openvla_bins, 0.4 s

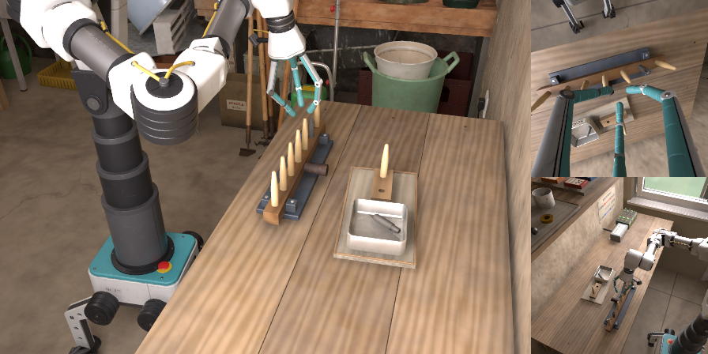R 83 -161 1210, 24 74 62, 86 -46 22, 30, tips 0 -22 199, 19 10 200, -18 11 199. Base. Camera 735, -4 -82 -57

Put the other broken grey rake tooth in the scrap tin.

147 112 182 135 139 112 44 128 128 128 128 128 128 128 128 128 128 128 128
